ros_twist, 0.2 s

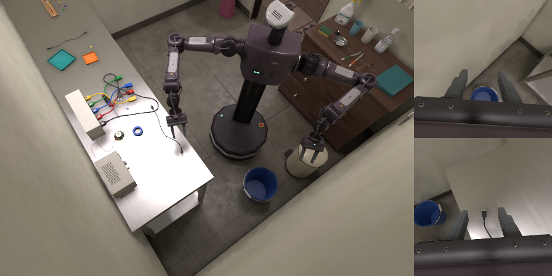R 556 -386 1018, 57 30 -77, 46 -89 0, 51. L 537 330 1056, 65 0 -76, 0 -100 0, 52. Base. Camera 1175 -167 2400, -42 -4 -91, -23 97 6

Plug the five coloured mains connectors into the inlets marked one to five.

right_twist: {linear: {x: -0.018, y: -0.010, z: 0.120}, angular: {x: 0.00, y: 0.00, z: 0.00}}
right_gripper: {position: 0.051}
left_twist: {linear: {x: 0.000, y: 0.000, z: 0.000}, angular: {x: 0.00, y: 0.00, z: 0.00}}
left_gripper: {position: 0.052}
cmd_vel: {linear: {x: 0.000, y: 0.000}, angular: {z: 0.00}}
